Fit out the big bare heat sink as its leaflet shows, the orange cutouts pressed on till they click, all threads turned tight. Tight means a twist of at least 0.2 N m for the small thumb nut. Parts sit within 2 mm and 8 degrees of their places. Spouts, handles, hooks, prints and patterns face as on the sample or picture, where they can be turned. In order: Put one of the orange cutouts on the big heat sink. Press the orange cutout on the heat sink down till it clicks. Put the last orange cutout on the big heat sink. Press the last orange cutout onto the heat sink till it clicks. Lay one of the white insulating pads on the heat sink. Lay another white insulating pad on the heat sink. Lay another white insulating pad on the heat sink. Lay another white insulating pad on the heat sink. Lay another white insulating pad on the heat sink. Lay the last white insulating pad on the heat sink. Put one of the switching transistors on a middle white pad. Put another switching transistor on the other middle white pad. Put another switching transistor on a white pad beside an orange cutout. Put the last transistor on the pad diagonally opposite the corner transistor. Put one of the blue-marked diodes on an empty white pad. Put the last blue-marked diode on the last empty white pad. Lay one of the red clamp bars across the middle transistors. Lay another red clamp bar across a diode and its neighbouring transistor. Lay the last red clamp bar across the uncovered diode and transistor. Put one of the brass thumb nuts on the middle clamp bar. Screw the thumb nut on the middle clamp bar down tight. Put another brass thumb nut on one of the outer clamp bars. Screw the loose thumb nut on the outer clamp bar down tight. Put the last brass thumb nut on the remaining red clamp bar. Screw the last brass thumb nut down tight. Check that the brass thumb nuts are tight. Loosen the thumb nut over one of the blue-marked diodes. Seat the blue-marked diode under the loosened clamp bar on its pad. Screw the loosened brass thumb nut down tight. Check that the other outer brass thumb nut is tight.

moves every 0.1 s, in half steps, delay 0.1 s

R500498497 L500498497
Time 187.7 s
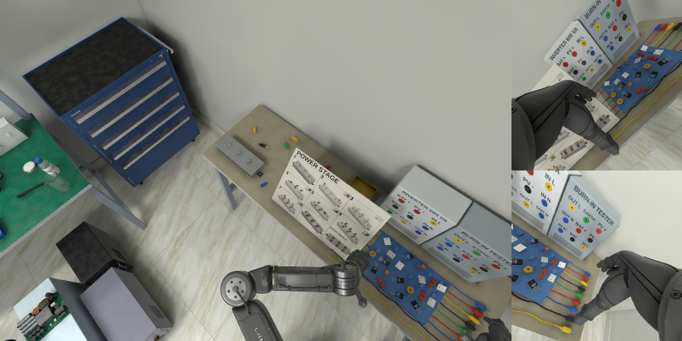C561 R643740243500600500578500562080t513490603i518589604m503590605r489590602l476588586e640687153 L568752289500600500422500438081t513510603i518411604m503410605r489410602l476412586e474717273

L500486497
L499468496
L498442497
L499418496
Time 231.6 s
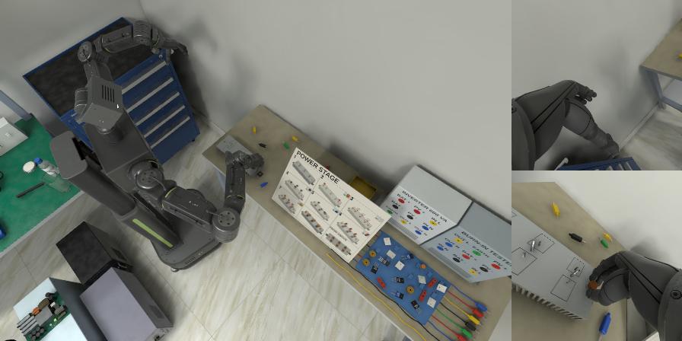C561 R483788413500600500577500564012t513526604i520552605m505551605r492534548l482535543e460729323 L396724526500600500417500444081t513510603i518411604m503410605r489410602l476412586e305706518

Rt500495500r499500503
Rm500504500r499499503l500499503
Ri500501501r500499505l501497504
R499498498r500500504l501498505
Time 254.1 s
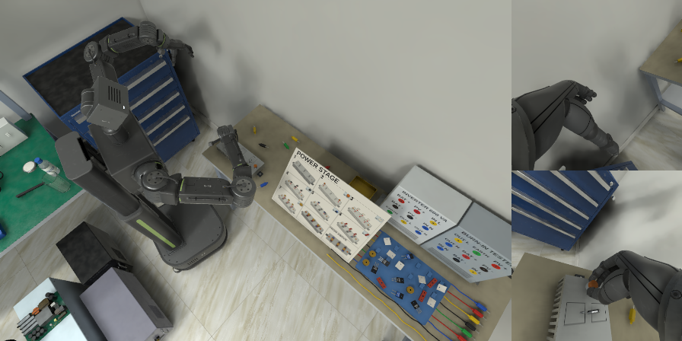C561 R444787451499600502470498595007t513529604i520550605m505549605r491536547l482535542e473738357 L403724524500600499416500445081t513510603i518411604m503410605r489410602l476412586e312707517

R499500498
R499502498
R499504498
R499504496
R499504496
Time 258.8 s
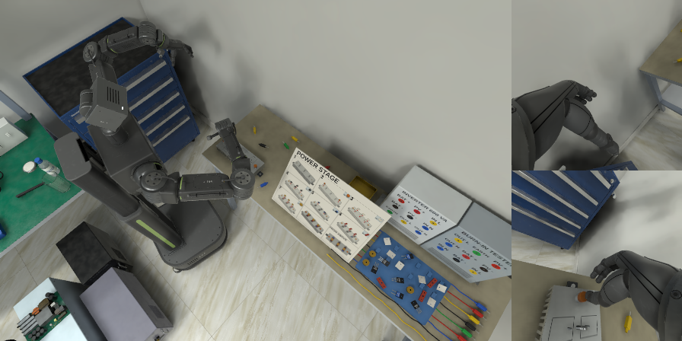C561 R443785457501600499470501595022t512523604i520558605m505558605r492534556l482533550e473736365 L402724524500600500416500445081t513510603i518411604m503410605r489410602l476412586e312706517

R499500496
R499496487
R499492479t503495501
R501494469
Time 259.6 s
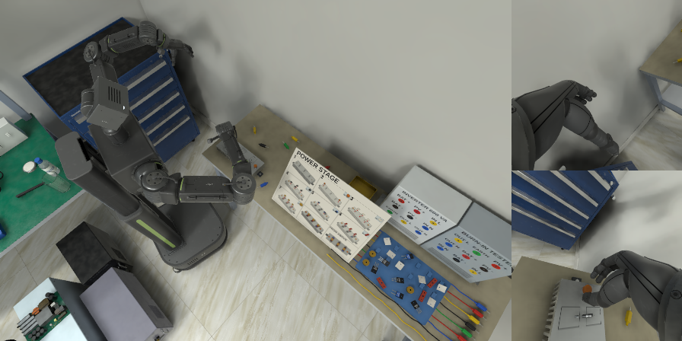C561 R444785452500600500470500595026t514519605i520558605m505558605r492534556l482533550e473737359 L402724524500600499416500445081t513510603i518411604m503410605r489410602l476412586e312707517

R499518496
R499514498
R499506498
hold
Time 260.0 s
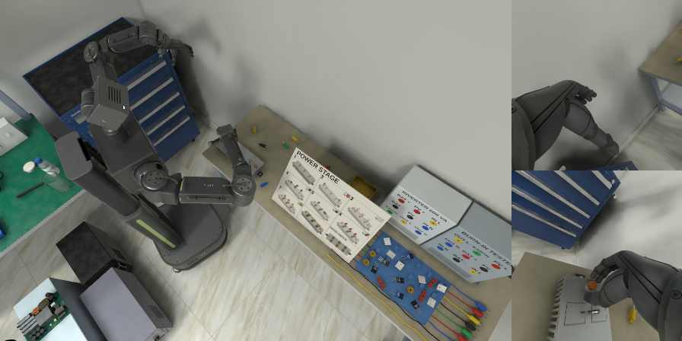C561 R444788451500600500470500595025t513520605i520558605m505558605r492534556l482533550e473738358 L403724524500600499416500445081t513510603i518411604m503410605r489410602l476412586e312707517

Rt500504499i500498500m500498500
Rt500506499i500495500m500495500
Rt500505500
Rt500503500i500495500m500495500
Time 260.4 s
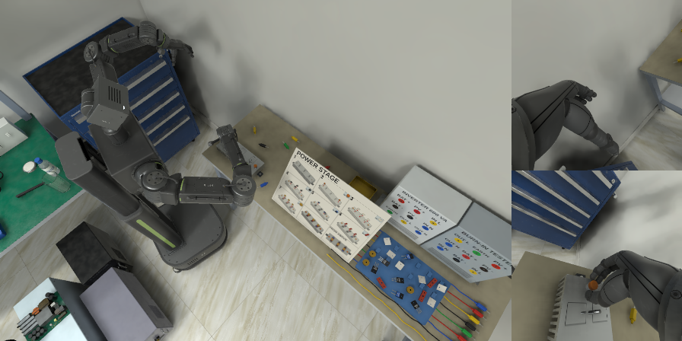C561 R444788451500600500470500595017t513525604i520555605m505555605r492534556l482533550e473738358 L403724524500600499416500445081t513510603i518411604m503410605r489410602l476412586e312707517

Rt500503500i500495500m500495500
Rt499500500i500499500m500499500
Rt500506498i499498499m500498499r500500499l500500499
Rt501512496i499495498m499495497r500500497l500500498
Rt501514495i499494498m499494497l501500498
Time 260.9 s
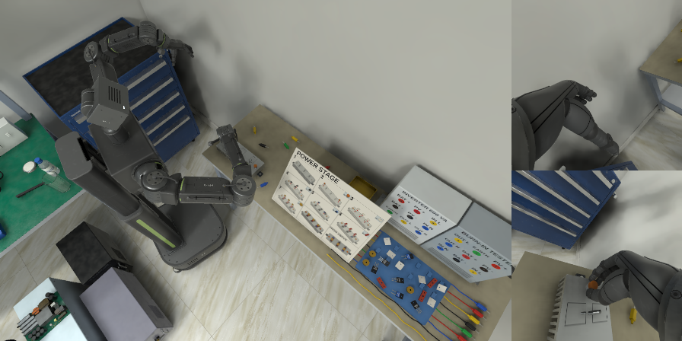C561 R444788451500600500470500595011t513527604i520551605m505551605r492534555l482533550e473738358 L403724524500600499416500445081t513510603i518411604m503410605r489410602l476412586e312707517

Rt501514496i499493498m500493497l501500498
Rt501513496r500500498l501501498
Rt501514495i499493497m500493497r500500498
Ri498492497r500500498l500500498
Rt501515494r500500498l500500498
Rt501516494m499492497r500500498
Rr500500498l500500498
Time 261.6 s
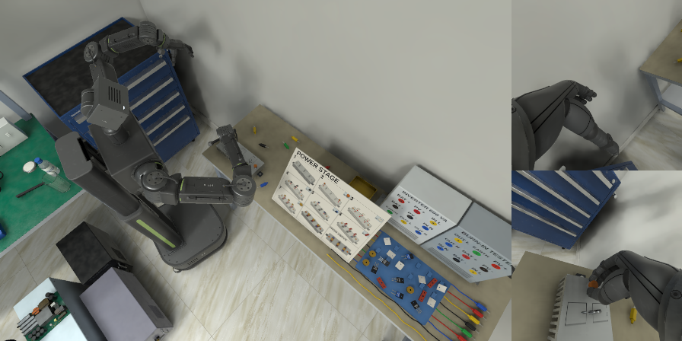C561 R444788451500600500470500595008t513529604i519550605m505550604r492534550l482533545e473738358 L403724524500600499416500445081t513510603i518411604m503410605r489410602l476412586e312707517

Ri499491497m500492497r500501498l500501498
R500498498t501517494
R500496498t501518493r500501499
Rr500501499l500501500
R499496498m499491496
Rt502519492i498490496
Rt502520492i498489496m500490495r499501499
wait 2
R499498498
R499500498t500515495i498493498m499493497
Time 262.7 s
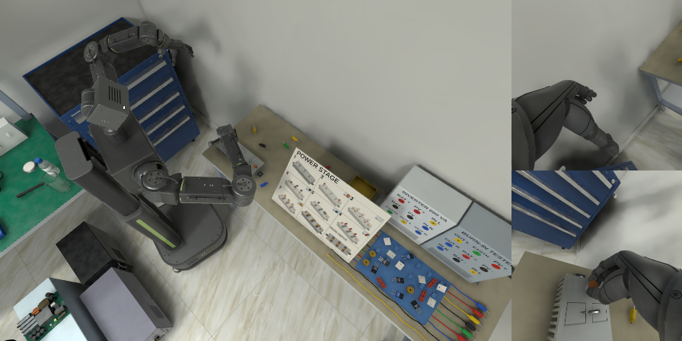C561 R444788451500600500470500595008t513529604i520549605m506550605r491536547l482535543e473738358 L403724524500600499416500445081t513510603i518411604m503410605r489410602l476412586e312707517

Rt500505498i499498499m500498499
Rt500499500i500501500m500501500
Rt500499500i500501500m500501500
Rt500499500i500501500m500502500
Rt500498500i500502500m500503500
Rt500494500i500506500m500506500r500499501l500500501
Ri500506500l500500502
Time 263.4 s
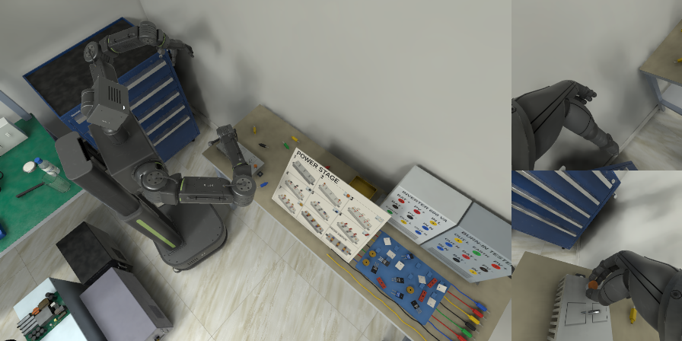C561 R444788451500600500470500595014t513526604i520552605m506553605r491536547l482535543e473738358 L403724524500600499416500445081t513510603i518411604m503410605r489410602l476412586e312707517

Rr500498505l501498504
Rr500499504l500499503
Rl501498503
R499492498r500500502l501499503
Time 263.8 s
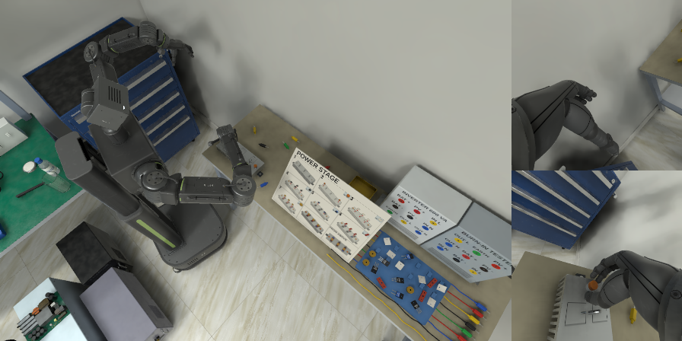C561 R444788451500600500470500595023t513521604i520557605m506557605r491534551l482534546e473738358 L403724524500600499416500445081t513510603i518411604m503410605r489410602l476412586e312707517

R499486498
R499470498r500500502
R497460495r500500502l500500501
R492454492
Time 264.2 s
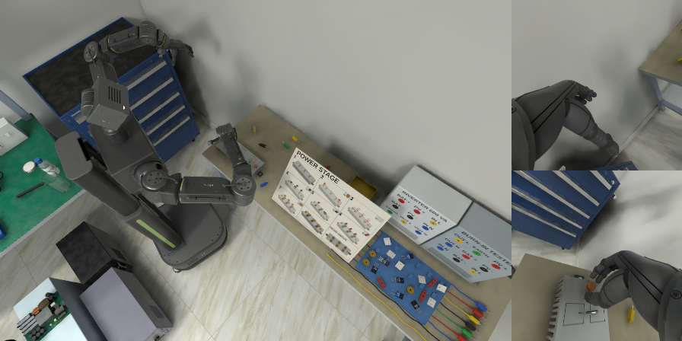C561 R444785451500600500470500595024t513521604i520558605m506557605r491534554l482533549e473737358 L403724524500600499416500445081t513510603i518411604m503410605r489410602l476412586e312707517

R484458488r500500501
R472468481r500500501e503478495
R463478474
R447488464
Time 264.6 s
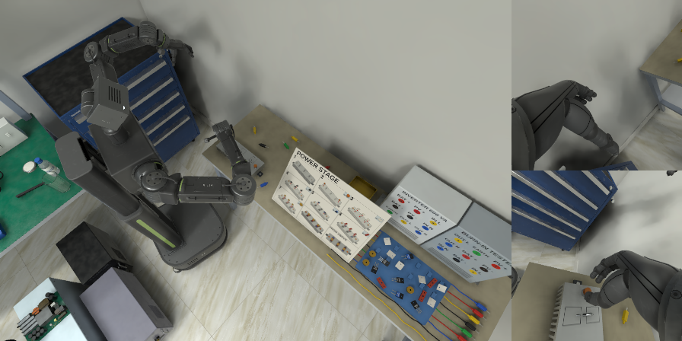C561 R441779449500600500470500595024t513521604i520558605m506557605r491534555l482533550e474734357 L403724524500600499416500445081t513510603i518411604m503410605r489410602l476412586e312707517

R437496455
R435498455
R440500458
R459500473
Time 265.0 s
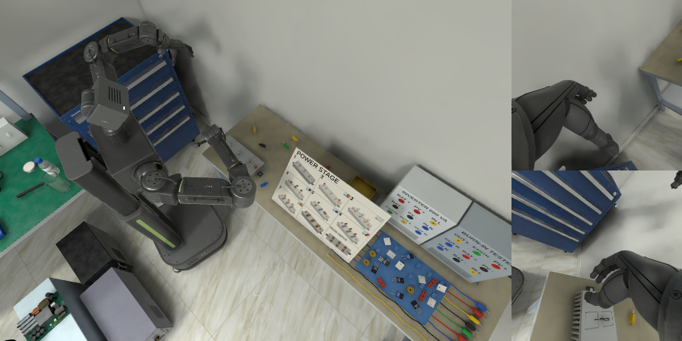C561 R431778443500600500470500595024t513521604i520558605m506557605r491534555l482533550e474733355 L403724524500600499416500445081t513510603i518411604m503410605r489410602l476412586e312707517

hold
hold
hold
hold
B500497500
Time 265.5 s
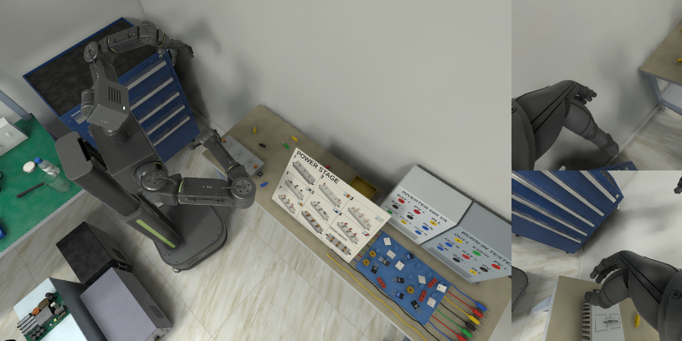C561 R427778440500600500470500595024t513521604i520558605m506557605r491534555l482533550e474734354 L403724524500600499416500445081t513510603i518411604m503410605r489410602l476412586e312707517

B501492501
B501486502
B501480503
R501498494 B502473504
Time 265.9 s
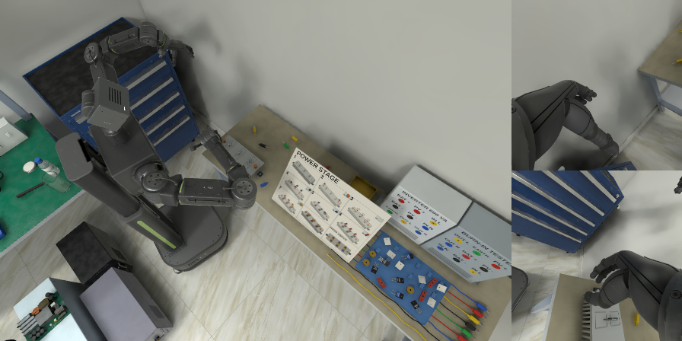C561 R429778439500600500469500595024t513521604i520558605m506557605r491534555l482533550e476734352 L404724522500600499417500445081t513510603i518411604m503410605r489410602l476412586e314707515

B502467505
B503462505
B503458505
B504453506
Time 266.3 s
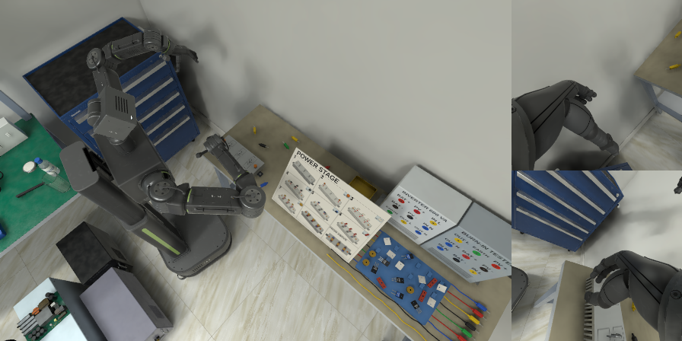C561 R435778431500600500468500595024t513521604i520558605m506557605r491534555l482533550e484734344 L409724514500600499417500444081t513510603i518411604m503410605r489410602l476412586e320706504

B503447508
B504442508
B504439508
B505436509
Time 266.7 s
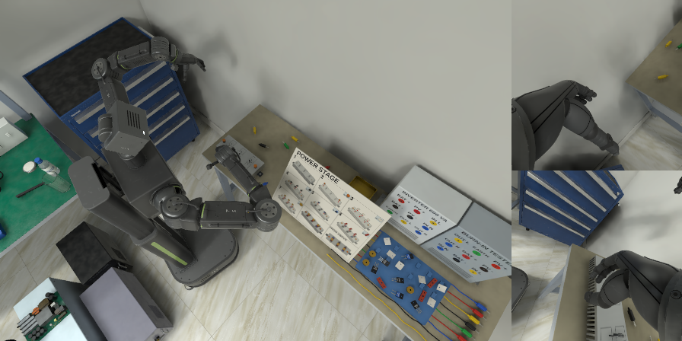C561 R448778414500600500466500594024t513521604i520558605m506557605r491534555l482533550e497734330 L420724497500600499418500442081t513510603i518411604m503410605r489410602l476412586e330707487

B505432510
B505429510
B505426510
B506424510
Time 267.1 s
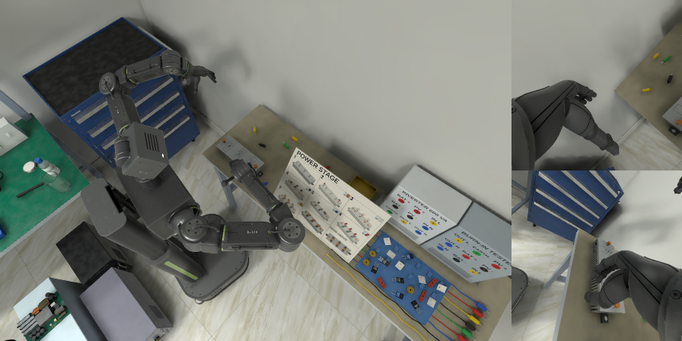C561 R464778395500600500464500593024t513521604i520558605m506557605r491534555l482533550e516734312 L434724477500600499420500440081t513510603i518411604m503410605r489410602l476412586e345707464

B506423511
B506422511
B506421511
B506421511
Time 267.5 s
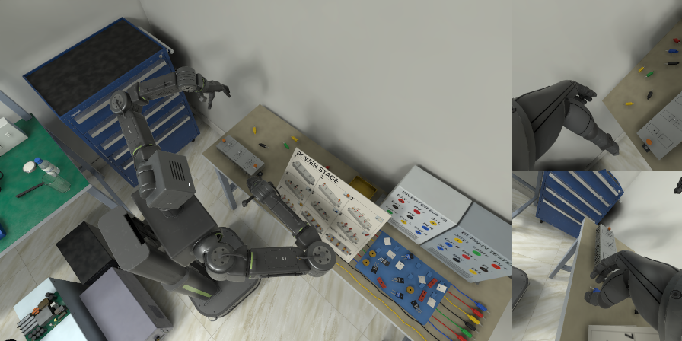C561 R483778373500600500461500592024t513521604i520558605m506557605r491534555l482533550e538734292 L451724454500600500422500438081t513510603i518411604m503410605r489410602l476412586e362707439

B506421511
B506422510
B506423510
B505426510
